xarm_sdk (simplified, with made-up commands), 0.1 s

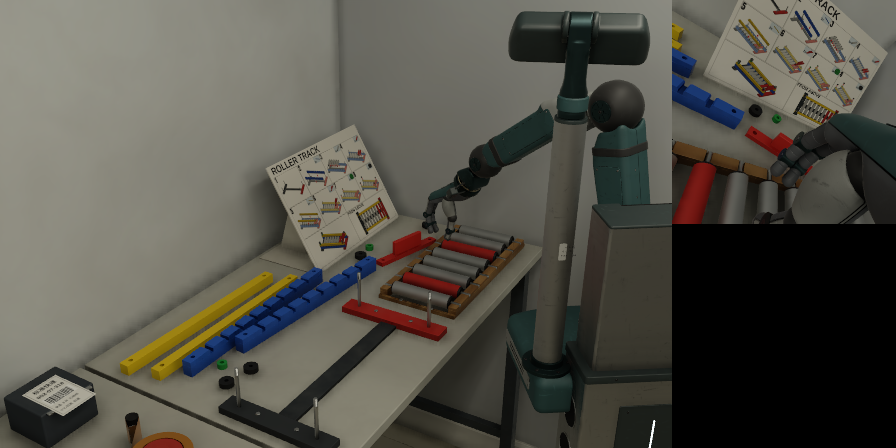R 438 292 146, -3 6 -100, 86 51 0, 36, tips 15 21 124, 24 72 125, 7 72 125. Base. Camera -1287 598 955, 91 -3 -41, -4 -100 -2
arm.set_servo_cartesian([437.8, 291.5, 145.7, -180.0, -3.8, 120.3])
arm.set_gripper_position(321)
arm.move_thumb(15.2, 20.7, 124.4)
arm.move_index(23.8, 71.7, 125.3)
arm.move_middle(6.8, 72.1, 125.1)
base.move(0.0, 0.0, 0.0)

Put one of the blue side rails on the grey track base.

arm.set_servo_cartesian([421.0, 347.0, 138.6, -180.2, -5.3, 124.9])
arm.set_gripper_position(277)
arm.move_thumb(15.2, 22.7, 124.4)
arm.move_index(23.8, 70.7, 125.3)
arm.move_middle(6.8, 71.1, 125.1)
